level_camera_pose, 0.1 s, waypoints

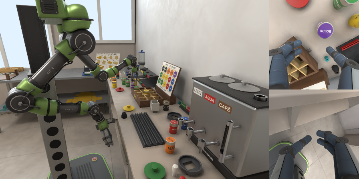R -144 618 772, 41 78 -47, -10 -48 -87, 12, tips 0 -15 146, 12 14 147, -12 14 147. L 3 455 1574, 0 100 -1, 45 1 89, 61, tips 0 39 145, 12 -39 147, -12 -38 147. Base. Camera 1358, 0 34 94, 100 0 0
R464655443541578453490452413012t500500500i500500500m500500500 L501614643500600499545501589061t500500500i500500500m500500500 B500500500

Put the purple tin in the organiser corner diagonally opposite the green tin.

Ri500499500m500499499 L497614651499600500549501587061
